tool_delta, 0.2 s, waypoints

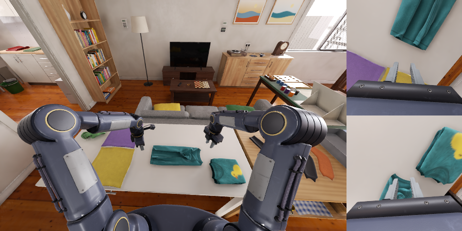R 232 623 431, 0 100 -1, 45 -1 -89, 30. L -199 634 422, 0 100 0, 30 0 -95, 30. Base. Camera 1596, 0 66 75, 100 0 0

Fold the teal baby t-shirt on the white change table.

R502496501501500494500 L511512500501502493500 B500500500
